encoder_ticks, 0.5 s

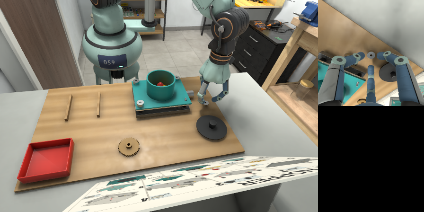R joints -36 43 75 -6 55 32, 478 355 51, 0 0 -100, 99 11 0, 35, tips 0 -26 147, 22 12 146, -22 12 147. Torso joints 273. Base. Camera 916 94 470, -69 14 -71, 15 99 5
1642,2541,2904,1983,2670,2417,35,0,-26,147,22,12,146,-22,12,147,273,0,0,2048

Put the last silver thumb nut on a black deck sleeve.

1643,2562,2911,1982,2639,2412,35,0,-25,147,21,12,147,-22,12,146,273,0,0,2048
